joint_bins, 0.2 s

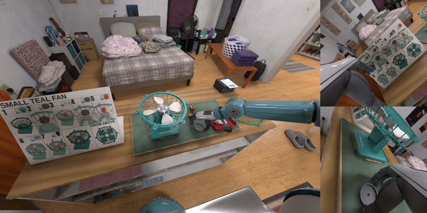R joints 89 76 -113 108 89 -24 -19, 445 -324 24, 0 0 -100, 71 70 0, 67, tips 15 7 125, 24 92 126, 6 86 125. L joints -5 64 69 138 89 -111 24, 300 427 317, 0 0 -100, -100 0 0, 96, tips 15 12 123, 21 -106 124, 4 -106 125. Torso joints 273. Base. Head -14 46. Camera 160 -20 549, 68 -17 -72, -25 -97 0

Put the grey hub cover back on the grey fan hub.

128 128 128 127 129 128 127 125 128 133 128 128 121 128 128 124 128 128 128 128 128 128 128 128 255 128 128 128 128 128 128 128 128 128 128 128 128 128 128 128
